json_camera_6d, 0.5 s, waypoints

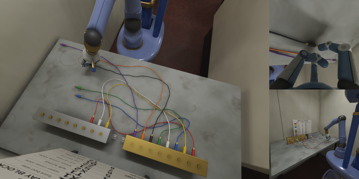R -268 -160 743, -37 23 90, -88 -40 -26, 29, tips 0 28 102, 17 10 132, -17 10 133. Base. Camera 676, 2 -35 -94
{"arm": {"position": [-0.268, -0.160, 0.743], "rotation": [-0.300, 0.887, -0.353, -0.879, -0.400, -0.259], "gripper": 0.029, "thumb": [0.000, 0.028, 0.102], "index": [0.017, 0.010, 0.132], "middle": [-0.017, 0.010, 0.133]}, "base": [0.000, 0.000, 0.000]}

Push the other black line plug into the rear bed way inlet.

{"arm": {"position": [-0.262, -0.158, 0.749], "rotation": [-0.300, 0.887, -0.352, -0.879, -0.400, -0.259], "gripper": 0.029, "thumb": [0.000, 0.028, 0.102], "index": [0.018, 0.011, 0.132], "middle": [-0.017, 0.010, 0.132]}, "base": [0.000, 0.000, 0.000]}
